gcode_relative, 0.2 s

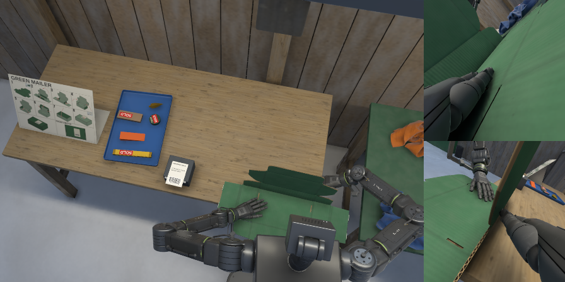R 473 -189 850, -27 14 -95, 15 98 10, 23, tips 42 89 62, 22 121 81, 4 129 86, -15 122 82, -33 103 72. L 379 127 758, 17 -33 -93, -45 81 -37, 27, tips 47 -86 64, 23 -121 80, 5 -131 84, -14 -123 80, -33 -103 72. Base. Camera -121 225 2594, 43 6 -90, 8 -100 -2

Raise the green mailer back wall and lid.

T1 G91 G1 X-19.1 Y0.1 Z0.4 A-2.8 B-0.8 C0.4 S25.8
T2 G91 G1 X-0.3 Y-0.1 Z0.1 A0.0 B0.0 C0.0 S12.1
T2 M100 (thumb) -1.0 -0.8 0.0
T2 M100 (index) -1.3 0.4 0.6
T2 M100 (middle) -0.7 1.3 0.6
